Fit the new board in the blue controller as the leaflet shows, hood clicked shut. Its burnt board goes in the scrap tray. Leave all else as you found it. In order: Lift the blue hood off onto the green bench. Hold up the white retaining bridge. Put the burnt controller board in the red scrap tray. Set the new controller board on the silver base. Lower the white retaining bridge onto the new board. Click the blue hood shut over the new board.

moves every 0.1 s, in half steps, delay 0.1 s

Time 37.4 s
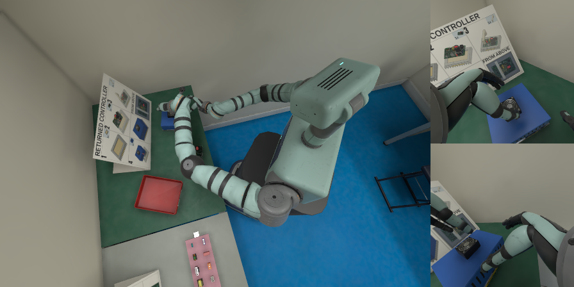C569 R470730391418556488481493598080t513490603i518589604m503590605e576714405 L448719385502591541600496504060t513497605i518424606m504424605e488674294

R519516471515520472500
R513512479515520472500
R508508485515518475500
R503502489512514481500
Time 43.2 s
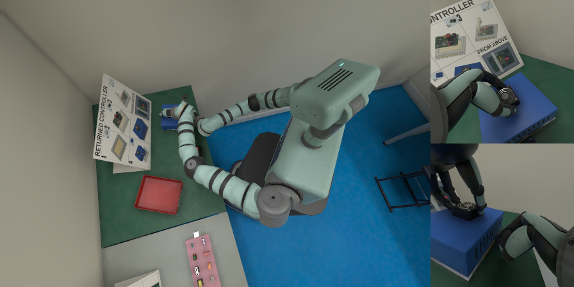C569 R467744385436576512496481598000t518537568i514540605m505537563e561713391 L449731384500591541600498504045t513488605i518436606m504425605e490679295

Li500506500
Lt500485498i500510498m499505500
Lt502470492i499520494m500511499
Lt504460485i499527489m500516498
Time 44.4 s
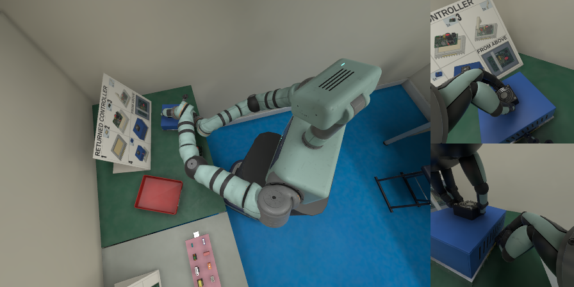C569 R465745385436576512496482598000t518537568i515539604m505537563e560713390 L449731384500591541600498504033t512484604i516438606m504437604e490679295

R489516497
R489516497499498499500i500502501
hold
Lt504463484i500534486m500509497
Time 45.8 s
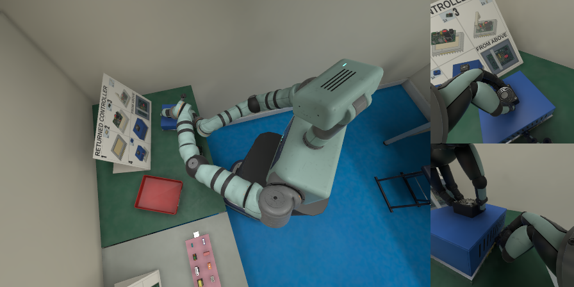C569 R465746385435575511496482598000t518537568i515538604m505537563e560713389 L449731383506591541600492505034t512483604i519438606m505436604e490678296

R492514497 L497474500
R492510497i499505502 L499472499501502501500
R499502499i499506502 L497466497500500506500t507468488i497528490m499506499
R507492499 L499456499t508470490i497526491m499505499
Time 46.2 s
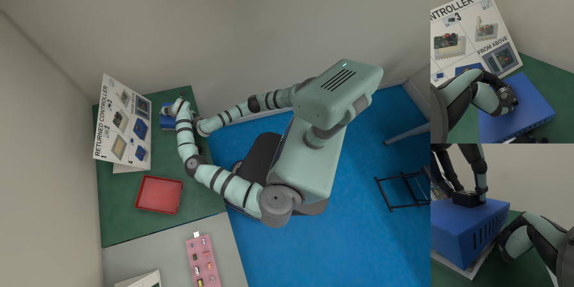C569 R465746385436576511496482598000t518537568i515539604m505537563e560713389 L449726383506591541600492505033t510484604i519439606m505436604e488676295

R517482501 L500450500t508466488i499529490m499506499
R528472501i500501500e512498524 L504450499t506462485i503532488m500506498
R534466501i500497499 L506464497t504461483i503533487m500507498
R530466500 L506482497t503461483
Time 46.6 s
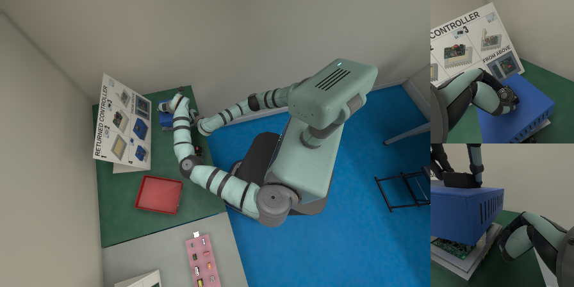C569 R469742385436576511495482598000t518537568i514543605m505537563e563713394 L448717384505591541600492505033t515484604i515438606m503437604e487672293

R520476498
R508488500i500499500 Lt503461484
Ri500499500
hold
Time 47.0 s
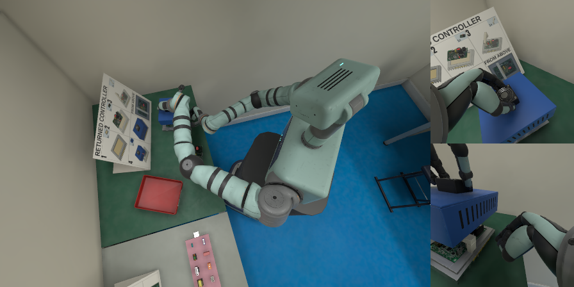C569 R472738385436576511495482598000t518537568i514541605m505537563e565713396 L448716384505591540600492505033t513484604i518438606m503437604e487672294

hold
hold
hold
R503498497
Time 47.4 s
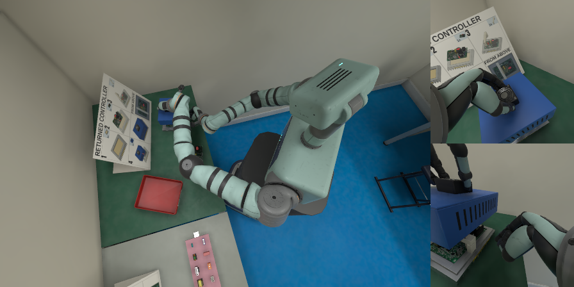C569 R472739385436576511496482598000t518537568i514540605m505537563e565713396 L448716384505591540600492505033t513484604i518438606m503437604e487672293

hold
hold
R503496497
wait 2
Rt500500506i499507502m500500503
Rt498493524i499523504m499504519
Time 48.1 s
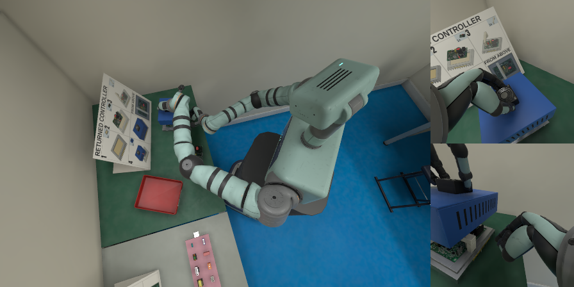C569 R473738385436576511495482598000t518537568i514540605m505537563e565713396 L448716384505591540600492505033t513484604i518438606m503437604e487672294

Rt496473536i501534503m498523537
Rt496458529i502539498m498544537
Rt497459513i503527496m499544523
Rt499475501i503518496m500533507
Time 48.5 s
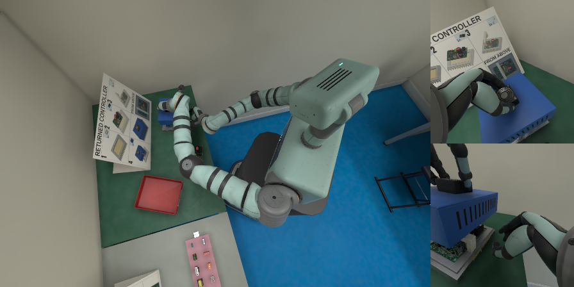C569 R473738385436576511495482598050t514508605i515577607m503565603e565713396 L448716384505591540600492505033t513484604i518438606m503437604e487672294

Rt499488498m500517500
hold
Rm500503500
R501496501t500502501i500497501m500496500 L502494496t504464486i499529489m500507498
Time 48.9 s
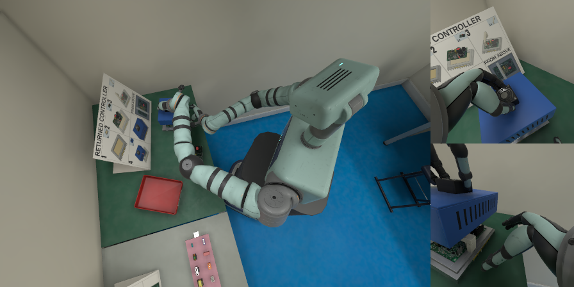C569 R473738385436576511495482598080t512490603i517589604m503589605e565713396 L448716384505591540600492505033t513484604i518438606m503437604e487672294

R502490514t500508501i500491501m500490500 L498490486t504469489i499526491m500505498
R500484530500500497500t500512501i500488501m500488500 L494488470501500501500t503473492i498524493m500504499
R484480556499502496500t500511501i500488500m500488500 L491496443t504475493i497522494m500504499e478502444
R464476575497502494500t500509500i500490499m500488500 L486506420500500503500t504477494i499521494m500503499e474508423
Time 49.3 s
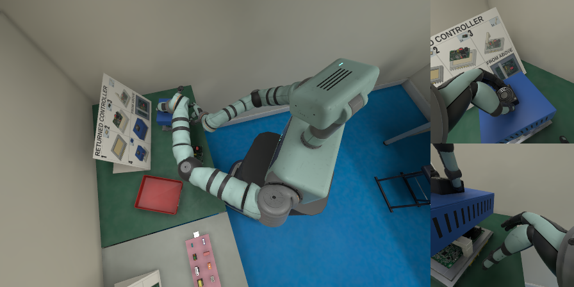C569 R472737390437577511495483598069t512497604i517578606m503579605e565711399 L447714379504591541600493505034t512484604i518438606m504436604e483672286

R447474577496502490500t500505499i500489500m500488500 L485514408t504478494i500520494e477514412
R438474566495502489500t500503498i500488500m500488500 L489520401500500503500t504479495i499519495m500502499e483516406
R441474533495500489500t500507499i500488500m500488500 L493522399t503480495e490514405
R449474496496500487500t500511500i500495500m500495500 L498526401e497514407
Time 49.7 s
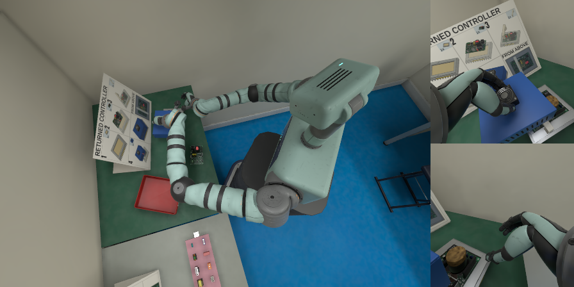C569 R460732406443582509496487599046t513506605i517565605m503564605e556703400 L444718359502591541600496505035t513485604i518438606m504436604e479675265

R462478451496502487500t500512500i500495500m500495500 L502528400499500501500m500501500e504512408
R473480418496502490500t500505500i500499500m500499500 L506528401500500503500e510510408
R488484402497502491500t500503499i500495499m500496499 L510528408t503481496e514508418
R498488401499500493500t500501500i501498500m500499500 L512528423500500500500e515506431
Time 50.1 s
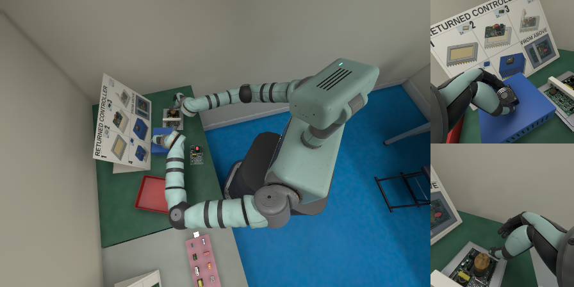C569 R452729394451587507496490599030t513516604i517559605m503559605e545697390 L443725338500591542600498505035t513484604i517438606m504436604e481677245

R504492422497500494500t500504500 L509524448499500501500
R504496449 L507520472499500501500
R504496477t500504500i500497500m500498500 L506520489
R503496494499500499500t501511498i499493498m500496499 L504524499
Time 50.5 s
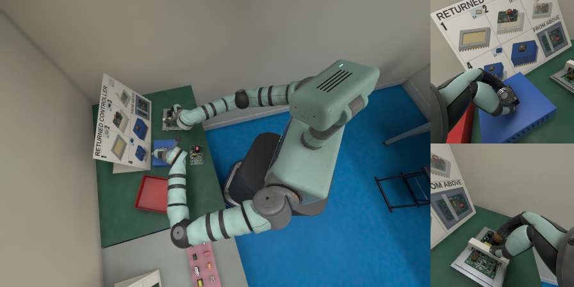C569 R452728378454589506496491600025t513519604i518557605m503558605e541695383 L445731328499591542600498505035t513485605i517438606m504436604e483679238

Rt500501500i500501500m501500500 L504524502
Rm500502500 L503520500
L501510499
hold
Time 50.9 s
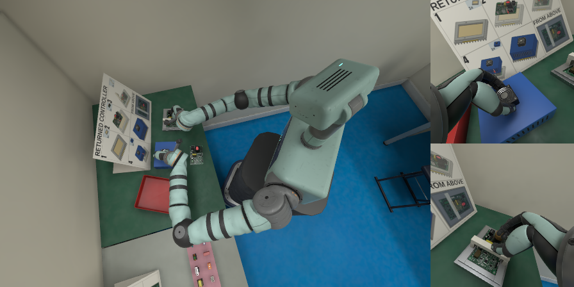C569 R452728378454589505496492600022t513522604i518557605m504557605e541695383 L445735328499591542600499504035t514485605i517438606m504436604e484681238

hold
R501498501 Lt501481496
R503500500 L503508500t500485497i500514497
R503512500 Lt500495499i500505499
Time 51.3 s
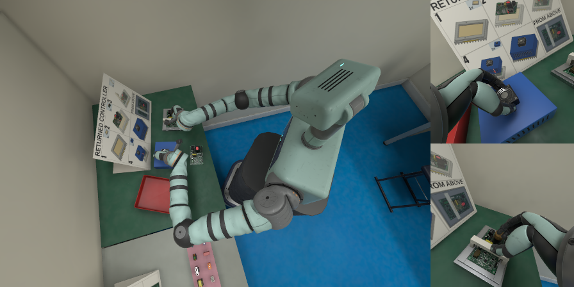C569 R452728378455589505496492600024t513521604i518558605m503558605e541695383 L445735328499591542600499504035t514485605i517438606m504436603e484682239

R501524501 Lt500501500i500499500m500499500
R501530501499500501500 Lt500501500i499499500m500498500
R501532501 L503504500t500501500i499498500m500497501
R501526501 L503498500t500502500i500498500m500496501
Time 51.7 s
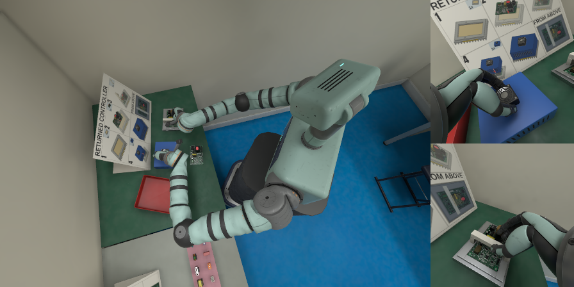C569 R452734378454589505496492600024t513521604i518558605m503558605e542697381 L445736328499591542600499504038t514488604i517437606m505437602e484682239

R503520500 L503490500t500505500i500493500m499492502
R504510499 L503474500t499510500i500488499m499483502
L503458500t499508500i500489499
L503456500m499494501
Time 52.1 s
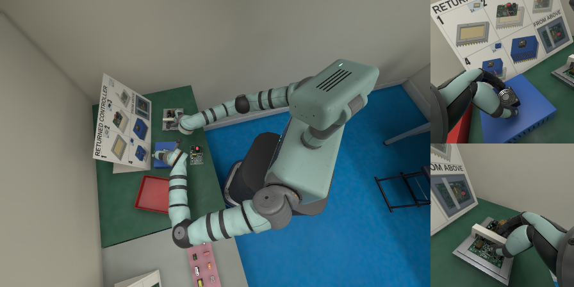C569 R452738378454589505496492600024t513521604i518558605m503558605e543699380 L445732328500591541600498505055t513494605i517428606m504425605e483681238

L504462502i501498500m500502500
L504478502
L501492501
hold
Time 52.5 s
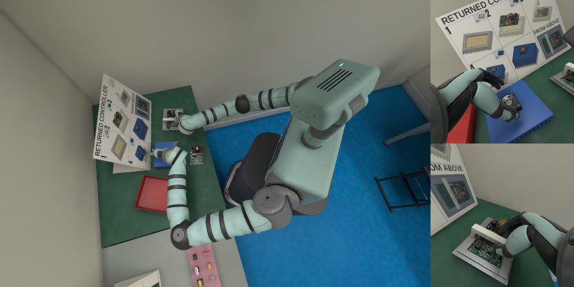C569 R452738378454589505496492600024t513521604i518558605m503558605e543699380 L445726328500591541600498505061t513497604i518424605m504424605e483677237

hold
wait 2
R503496503 L504496502
L504496504
R503496503
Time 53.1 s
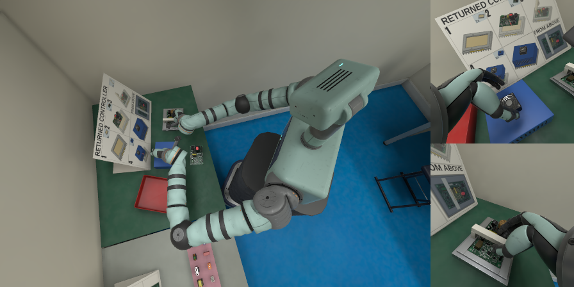C569 R452738378454589505496492600024t513521604i518558605m503558605e543699380 L445726328500591541600498505060t513497604i518424605m504424605e482677238

hold
L503496500
hold
Rt500507501i500495500m500495501
hold
Rt501508500i500495500m500495501
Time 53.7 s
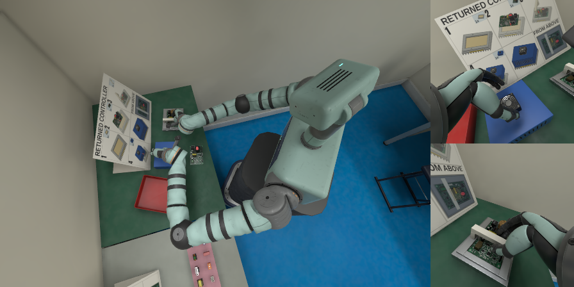C569 R452738379454589505496492600019t513524605i518556605m503556606e543699380 L445726328500591541600498505060t513497604i518424605m504424605e482677238

Rt501507499i500495500m500494500
Ri500495500m500494499
Rt501509498m500493499
Rt501513497i500495500m500493498
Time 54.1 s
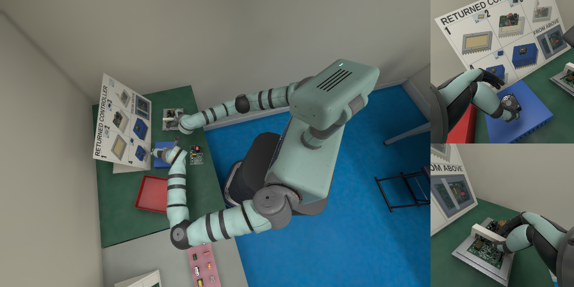C569 R452738379454589505496492600010t513528605i518551606m503551606e543699380 L445726328500591541600498505060t513497604i518424605m504424605e482677238

Rt501516496m500492498
Rt501516495
Rt500516495i499492498
Rt499515495
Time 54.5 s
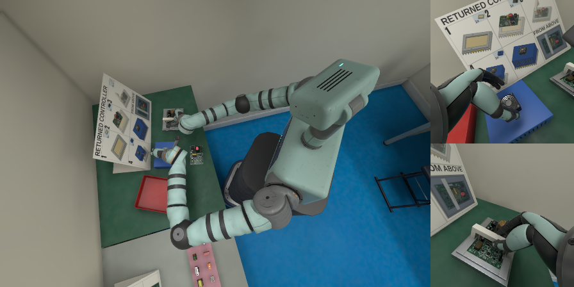C569 R452738379454589505496492600009t513530605i519552607m503551607e543699380 L445726328500591541600498505060t513497604i518424605m504424605e482677238

hold
hold
R504488502 L498478504497504503500t500495500i500505500m500505500e493482504
R504474502 L491458508494510505500
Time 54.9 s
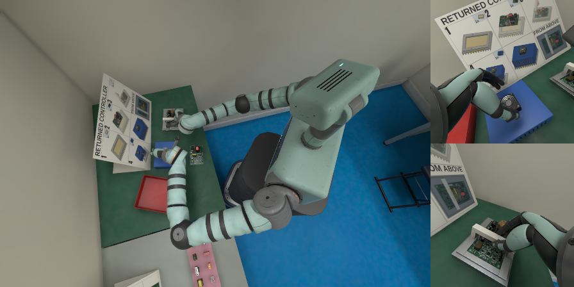C569 R452738379454589505496492600009t513530605i518552607m502551608e543699380 L445726328500591541600498504060t513497604i518424605m504424605e482676238

R503458500e491480514 L472442523493518510500t500495500i500505500m500505500
R503450500 L452434539490526512500t500495500i500504500m500504500
R501448501 L443440550487528515500t500495500i500504500m500502500
R503454506 L444452555485530516500t500499500i500502500
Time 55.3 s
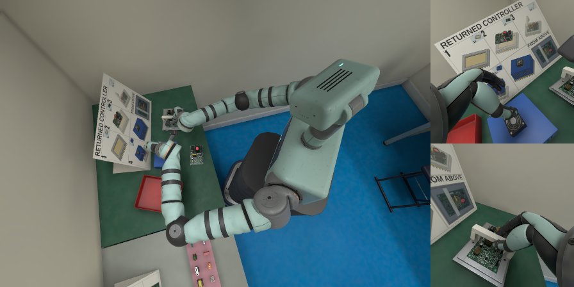C569 R452729378454589505496492600009t512530605i518552607m502551608e541695384 L436714334498594535599506488048t513491604i518430605m504430605e478668245

R506466519 L451462556485532516500t500495500i500503500m500502500
R512482536501500499500 L460470554487530518500t499500500i499500500m500501500
R518486563503502500500 L470478553487530518500t499500500i499500500
R521482584503502500500 L477484552485530516500t500502500i500499500
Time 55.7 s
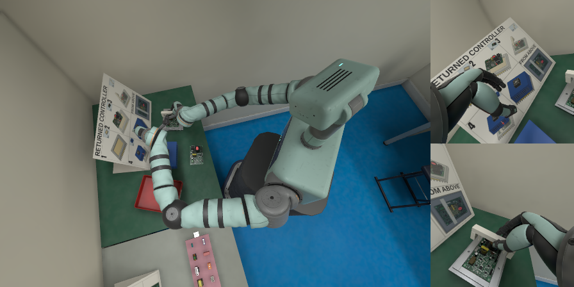C569 R453724384455589506496492600009t512530605i518552607m502551608e543694391 L426707346494597525592515465043t513488605i518433605m504432605e477664258

R525482597504502499500e526498560 L484488550485530516500
R528482603506502500500e529496560 L488490549487532518500
R525480600506502500500 L496492548488532517500
R522482591 L501494545488530517500
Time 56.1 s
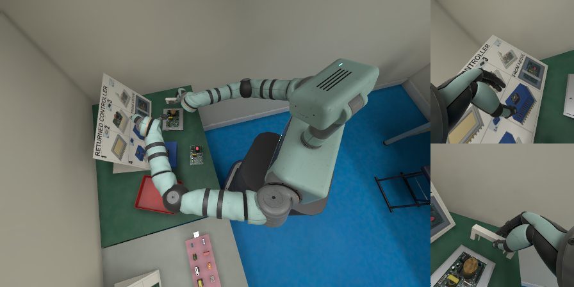C569 R459720406455589509497488599009t512530605i518552607m502551608e550694404 L422705357487598517579520442045t513490604i518432605m504432605e477663269

R517486571503502500500e521512516 L507498543487530518500
R513490546 L513502543485530516500
R508494520503502500500 L518504543485530516500
R505498506 L523506542485530516500
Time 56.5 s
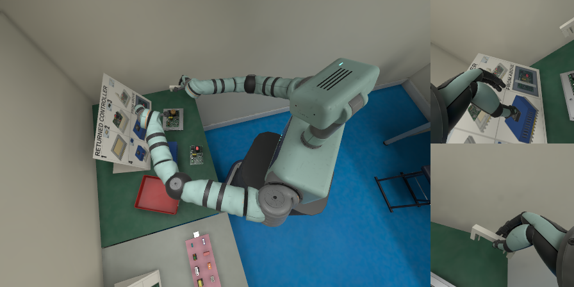C569 R462718420455589511498487599009t512530605i518552607m502551608e554696407 L423706367478597510560522423045t513490604i518432605m504432605e479662279

R503498500 L530508543487530515500
L538510544487532515500
L545514543487532515500
L552522541487530515500e513504534
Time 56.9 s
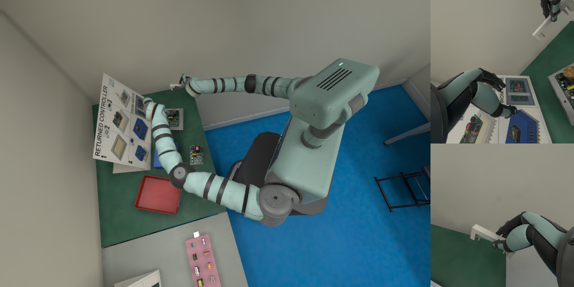C569 R462718420455589512499486599009t512530605i518552607m502551608e555696407 L430709377469595507537519409045t513490604i518432605m504432605e482664286

L561530542485530516500
L569538542485530516500
L572550539488528514500
L568558529490526512500
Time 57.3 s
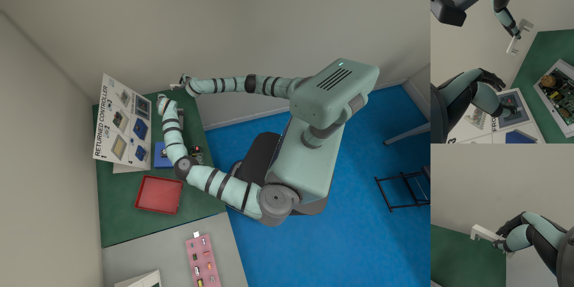C569 R462718420455589512499486599009t512530605i518552607m502551608e554696407 L443717386458591505514512402045t513490604i518432605m504432605e485667293

L548554516491522511500
L524542505494514508500
L510522499497506503500
hold
